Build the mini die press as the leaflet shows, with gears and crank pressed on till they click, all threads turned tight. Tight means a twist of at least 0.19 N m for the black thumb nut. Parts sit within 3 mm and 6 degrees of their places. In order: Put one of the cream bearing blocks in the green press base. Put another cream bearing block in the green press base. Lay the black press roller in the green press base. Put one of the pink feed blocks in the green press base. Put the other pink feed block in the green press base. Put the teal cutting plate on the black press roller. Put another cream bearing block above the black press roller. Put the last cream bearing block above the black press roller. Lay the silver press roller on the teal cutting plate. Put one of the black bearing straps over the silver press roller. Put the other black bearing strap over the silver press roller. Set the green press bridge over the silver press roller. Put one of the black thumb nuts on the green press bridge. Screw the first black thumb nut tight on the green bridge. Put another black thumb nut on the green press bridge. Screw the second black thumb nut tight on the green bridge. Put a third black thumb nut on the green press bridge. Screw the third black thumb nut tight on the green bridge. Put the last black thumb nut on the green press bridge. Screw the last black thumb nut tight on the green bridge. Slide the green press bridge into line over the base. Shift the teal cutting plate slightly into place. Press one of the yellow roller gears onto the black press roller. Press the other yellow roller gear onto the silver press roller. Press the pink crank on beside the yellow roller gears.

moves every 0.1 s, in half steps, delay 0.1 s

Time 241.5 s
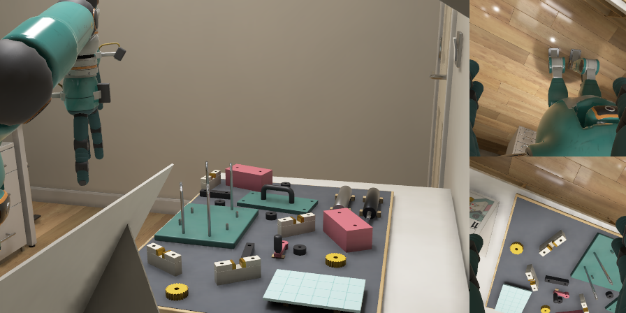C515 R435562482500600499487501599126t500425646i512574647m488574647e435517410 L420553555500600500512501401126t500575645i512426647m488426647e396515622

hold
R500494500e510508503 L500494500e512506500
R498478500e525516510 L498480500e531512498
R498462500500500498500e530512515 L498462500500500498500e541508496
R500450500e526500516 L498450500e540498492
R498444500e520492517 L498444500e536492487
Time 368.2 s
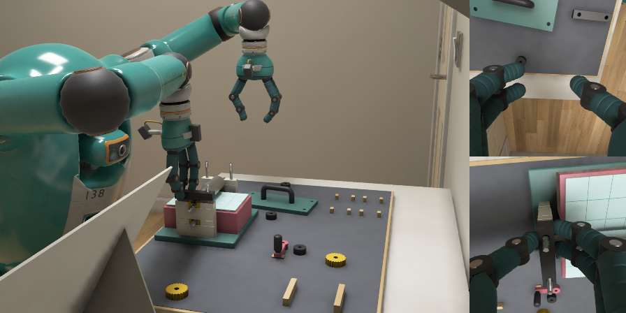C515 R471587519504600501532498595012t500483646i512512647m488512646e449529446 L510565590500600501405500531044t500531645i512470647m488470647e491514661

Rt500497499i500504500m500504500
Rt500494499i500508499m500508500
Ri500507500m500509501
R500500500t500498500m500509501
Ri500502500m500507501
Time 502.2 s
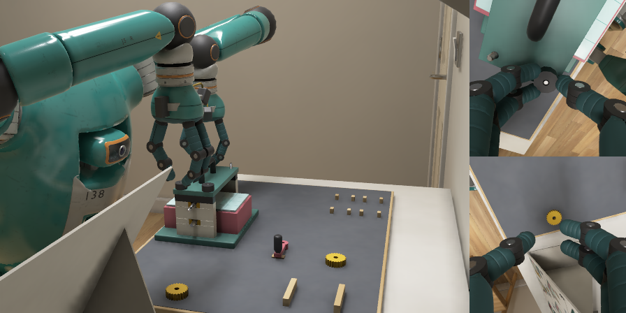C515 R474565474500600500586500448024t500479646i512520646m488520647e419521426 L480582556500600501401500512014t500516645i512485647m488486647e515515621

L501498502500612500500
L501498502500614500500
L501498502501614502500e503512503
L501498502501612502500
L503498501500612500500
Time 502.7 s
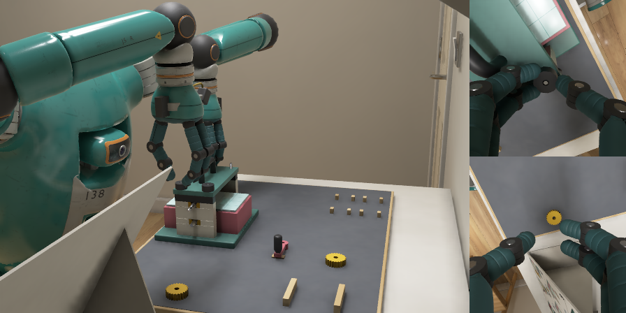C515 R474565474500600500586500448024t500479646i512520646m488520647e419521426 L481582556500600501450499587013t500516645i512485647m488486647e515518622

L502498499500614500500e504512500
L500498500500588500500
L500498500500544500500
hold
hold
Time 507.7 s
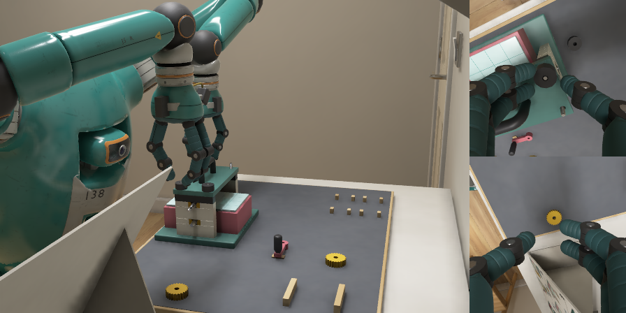C515 R474565474500600500586500448024t500479646i512520646m488520647e419521426 L481580556500600500563500578023t500521645i512481647m488480647e506497622

L500512500
hold
hold
L500500500t500495500i500505500m500504500
hold
Lt500495500i500502500m500504500
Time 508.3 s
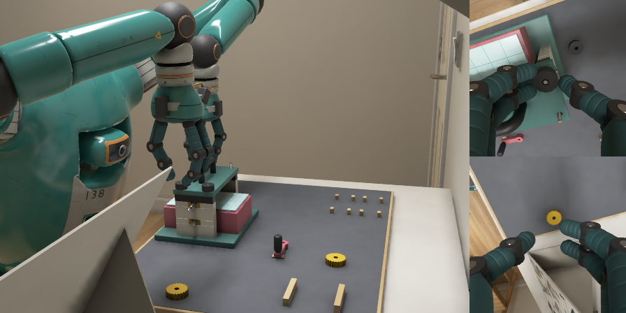C515 R474565474500600500586500448024t500479646i512520646m488520647e419521426 L481582556499600500562500579019t500518645i512482647m488482646e507497621

Lt500499500i500502499m500501500
Lt500484493i500514495m500512496
Lt500469483i500526488m500524489
Lt500461473i500534482m500531483
hold
L500500500500522500500t500462474i500534482m500530484
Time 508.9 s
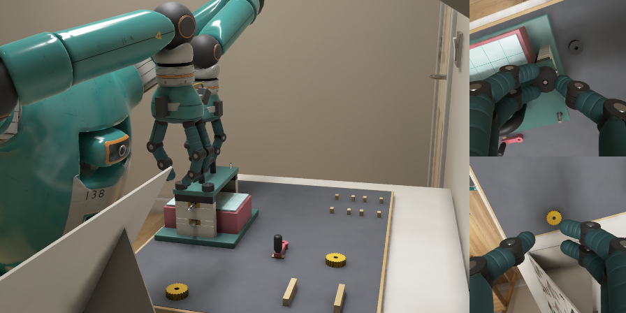C515 R474565474500600500586500448024t500479646i512520646m488520647e419521426 L481582556499600500562500578012t500514644i512484647m488486646e507498621

L502498499500562500500t500463475e500502500
L501498497500592500500
L501498497499602498500
L499498498499604498500
L499498498500604500500e505510497
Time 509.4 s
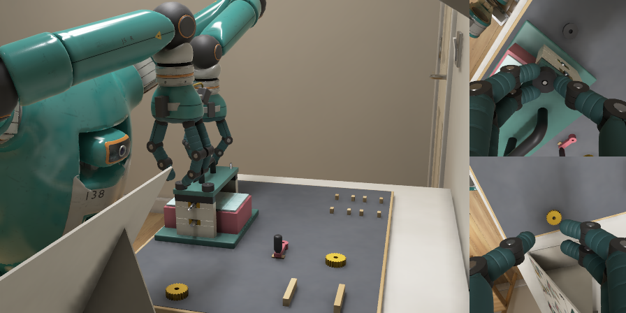C515 R474565474500600500586500448024t500479646i512520646m488520647e419521426 L481582556499600500597501522012t500514644i512485646m488486646e508500622

L499498498502604499500
L499498498500604500500
L499498498500604500500e506512499
L498498501500604500500
L498498501499606498500
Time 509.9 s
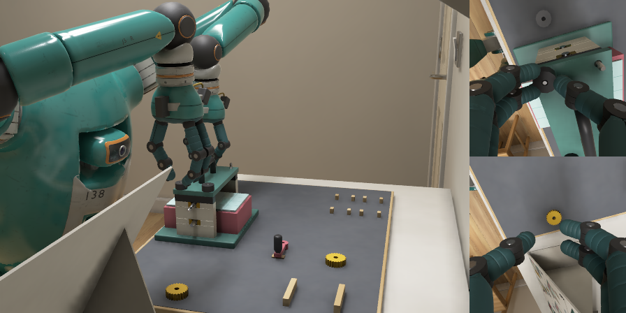C515 R474565474500600500586500448024t500479646i512520646m488520647e419521426 L481582555499600501567501426012t500514644i512485646m488486646e510504621

L498498501500604500500e505510502
L498498501500604500500
L498498501500604500500
L499498503500604500500e503508503
L499498503500604500500
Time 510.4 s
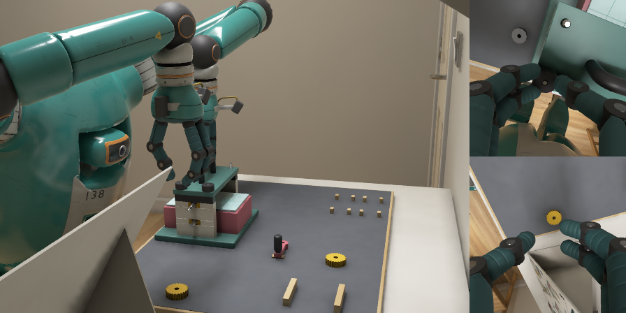C515 R474565474500600500586500448024t500479646i512520646m488520647e419521426 L481582555499600501487501401012t500514644i512485646m488486646e512507621

L499498503500604500500
L501498502498604501500
L501498502498604501500e503510505
L501498502500604500500
L501498502500604500500
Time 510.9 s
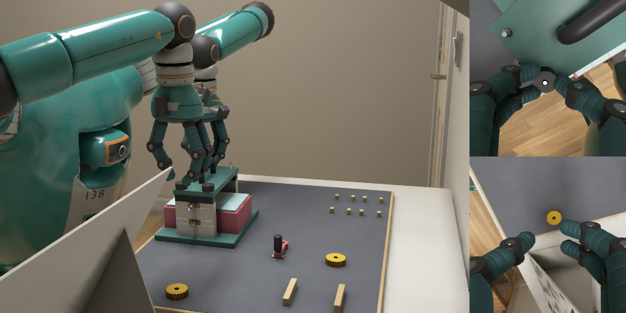C515 R474565474500600500586500448024t500479646i512520646m488520647e419521426 L480582555499600501412500453012t500514644i512485646m488486646e513510621

L501498502500604500500e503510503
L503498501500582500500
L502498499500542500500
hold
hold
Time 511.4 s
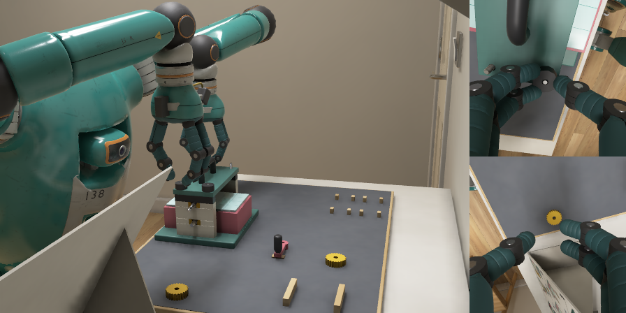C515 R474565474500600500586500448024t500479646i512520646m488520647e419521426 L480582556499600501401499517011t500514644i512485646m488487646e514513621

L502500499498544501500
L502500499498582501500e502508504
L502498499500564500500
hold
Lt500465476i500535480
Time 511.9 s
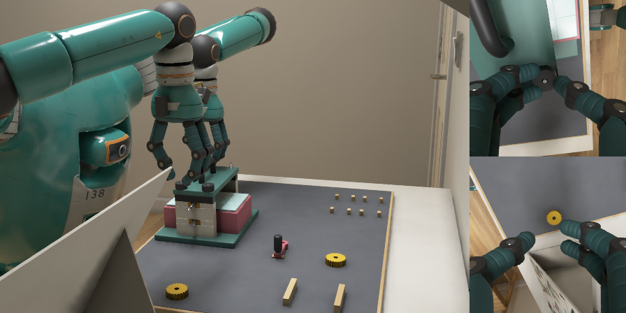C515 R474565474500600500586500448024t500479646i512520646m488520647e419521426 L480582556499600501416499553010t500513643i512484647m488487646e514514622

hold
L499504498497506499500t500470479i500533481
L499504498497524499500
L499504498499540498500
L499504498499530498500
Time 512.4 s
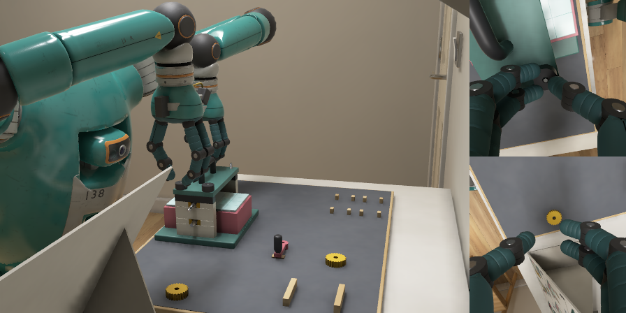C515 R474565474500600500586500448024t500479646i512520646m488520647e419521426 L481581556499600501422499562005t500509641i512485647m488488646e514514622

L499504498498514501500
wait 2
Lt500470480i500533482
Lt500478488i500525488m500519490
Lt500497499i500509495m500504497
Lt500511504i500497499m500493501
Lt500513504i500495499m500491501
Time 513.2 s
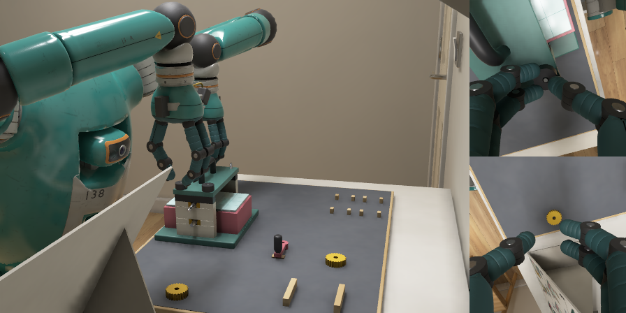C515 R474565474500600500586500448024t500479646i512520646m488520647e419521426 L481581556499600501428499569006t500510642i512484647m488488645e514515622

Lt500515505i500494500m500489502
Lt500516505m500494501
Lt500516505i500499501m500498501
Lt500504501m500501500
Lt500497499i500501500
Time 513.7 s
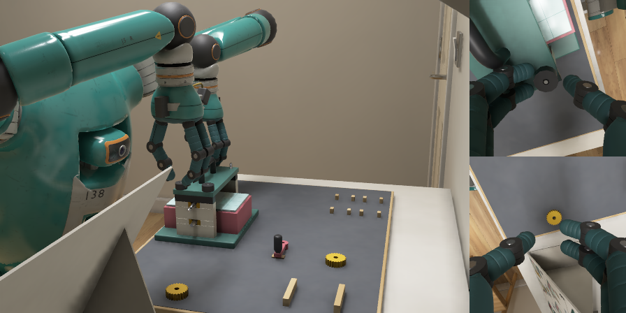C515 R474565474500600500586500448024t500479646i512520646m488520647e419521426 L481582556499600500429499570032t500527647i512479647m488478647e515515622

Lt500494499
hold
hold
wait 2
L500502500
hold
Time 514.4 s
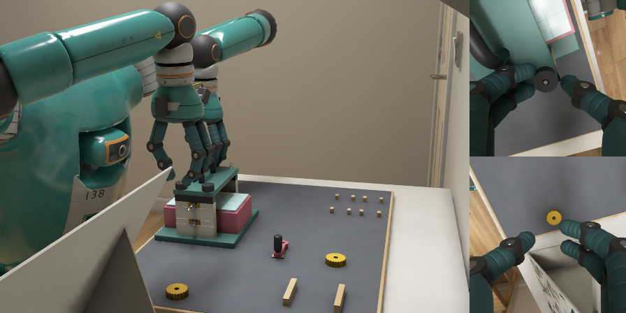C515 R474565474500600500586500448024t500479646i512520646m488520647e419521426 L480582556499600500428499570025t500522646i512480647m488479647e515515622

hold
hold
R503500525500494500500t500494500i500506500m500506500 L499476498
R508500551500486500500 L504450500
R511500576500478500500e555490529 L520436510
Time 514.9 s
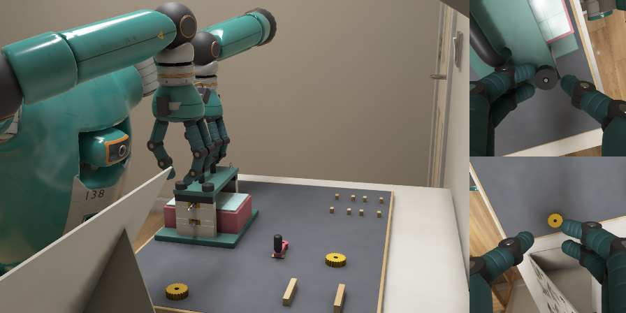C515 R475565479500600500588500453032t500475646i512524646m488524647e423521428 L481577556499600500428499570025t500522646i512480647m488479647e514513623

R514500593500474500500 L540436524
R514498602499472498500 L564456539
R515500603500470500500 L585482551
R517498603500470500500 L594492556
R516500601500470500500 L594494556
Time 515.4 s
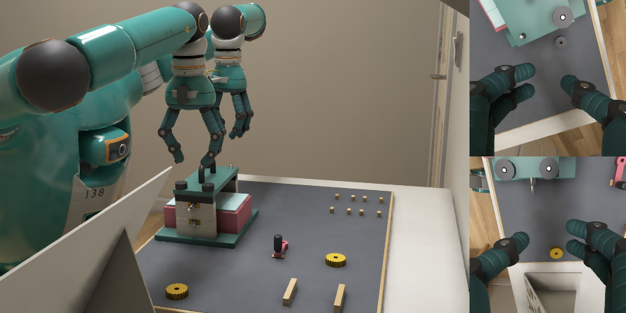C515 R478564503500600499597500475036t500473646i512526646m488526647e438519438 L496567565499600500428499570025t500522646i512480647m488479647e509512636

R514500602500472500500 L593494554501500497500e473510550
R514500602500472500500e558490579 L593494554e475506540
R514500602502470499500e551488582 L590494551e479504532
R514498602502470499500 L584494547
R514500602502470499500 L565496536
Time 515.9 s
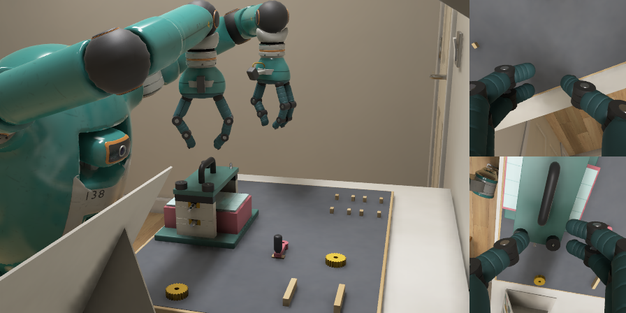C515 R483564533500600499600500505036t500473646i512526646m488526647e458517464 L523566580499600500428499570025t500522646i512480647m488479647e501516650

R516500601500470500500 L545498526
R517500603500472500500 L522498514
R514504602502472499500 L506498504
R512522592502474499500
R511546576502478499500 L499500498
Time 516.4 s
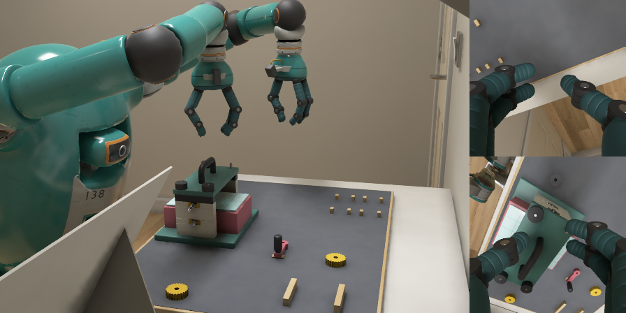C515 R486565558500600499596501529036t500473646i512526646m488526647e465517485 L529565583500600500428500570025t500522646i512480647m488479647e501516651

R508574547500486500500e512536541
R504592518e510544511
R501596502502498499500e509548496
R500590500
R500570500
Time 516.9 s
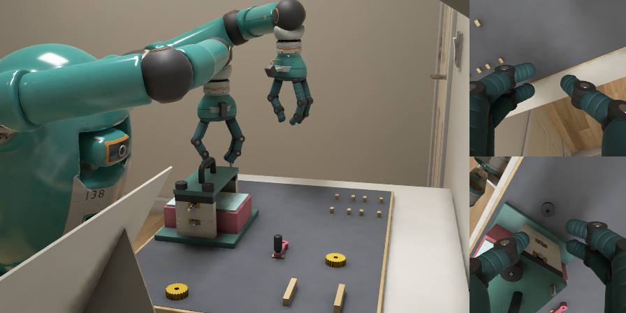C515 R488589566499600500593501537036t500473646i512526646m488526647e469530494 L529565583500600500428499570025t500522646i512480647m488479647e501517651

R500546500
R499524498
R499508498
hold
hold
R500522500
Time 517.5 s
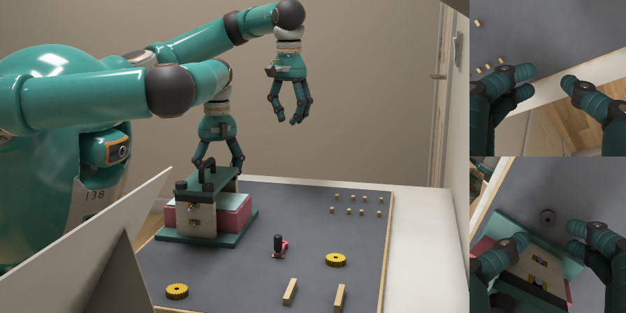C515 R488595566500600500593500537036t500473646i512526646m488526647e469534494 L529565583500600500428500570025t500522646i512480647m488479647e501516651

R497544499
R497552499
R499546498499500498500
R500540500
R500532500
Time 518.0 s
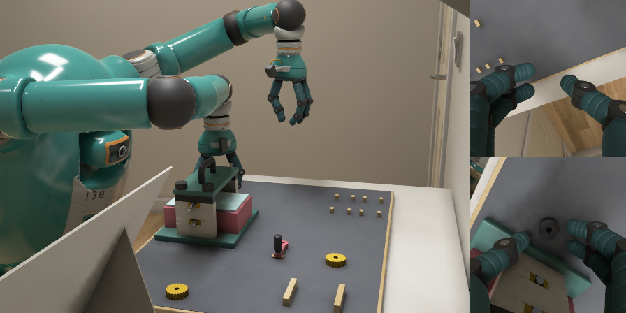C515 R487606566500600500593500537036t500473646i512526646m488526647e470540494 L529565583500600500428500570025t500522646i512480647m488479647e501516651

R500520500
hold
hold
Rt500504500i500496500m500495500
Rt500505500m500494500
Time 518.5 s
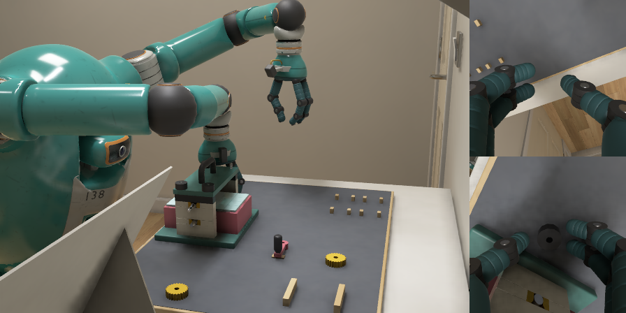C515 R487610566500600500593500537034t500474646i512525646m488525647e470542494 L529565583500600500428500570025t500522646i512480647m488479647e501516651

Rt500505500i500496500m500494500
Rt500505500i500496500m500494500
Rt500505500i500496500m500494500
Rt500505500i500496500m500494500
Rt500505500i500496500m500494500
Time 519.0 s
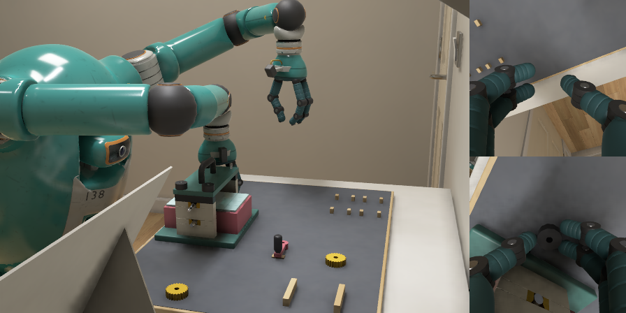C515 R487610566500600500593500537019t500481646i512519646m488517647e469542494 L529565583500600500428500570025t500522646i512480647m488479647e501516651

Rt500500499i500496500m500499499
Rt500500499i500495500m500500499
Rt500506498i500498499m500495498
Rt500514496i500494498m500489497
Rt500516494i500492496m500487496
